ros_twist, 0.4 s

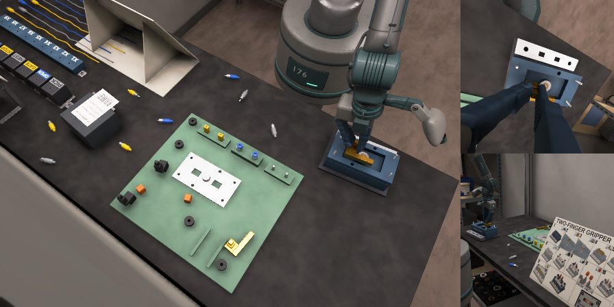R 425 245 106, -1 20 -98, -8 98 20, 10. Base. Camera 948 195 810, -41 -27 -87, -53 85 -1

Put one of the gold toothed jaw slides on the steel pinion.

twist: {linear: {x: -0.002, y: 0.001, z: -0.002}, angular: {x: 0.00, y: 0.01, z: 0.01}}
gripper: {position: 0.000}
cmd_vel: {linear: {x: 0.000, y: 0.000}, angular: {z: 0.000}}
